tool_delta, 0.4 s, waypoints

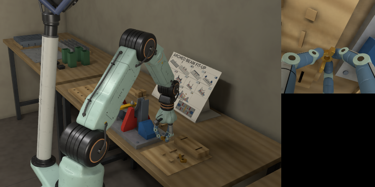R 141 794 1331, 1 100 0, -45 0 89, 15, tips 0 -17 147, 12 7 146, -12 8 146. Base. Camera 1706, 1 40 92, 100 -4 0

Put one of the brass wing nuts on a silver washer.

R471550467500499454486t500514494i486491492m513488491 B500500500
